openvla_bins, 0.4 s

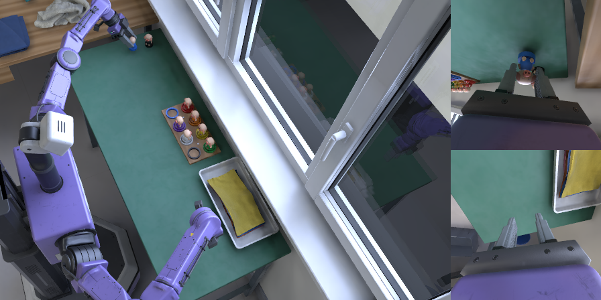R -58 308 1599, 1 44 90, 88 -43 19, 40. L -417 -484 2100, 47 52 72, 16 -85 51, 39. Base. Camera 2410, 11 -49 -86

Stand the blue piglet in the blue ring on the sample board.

128 128 128 128 128 128 108 139 147 99 130 121 113 94 128 128 128
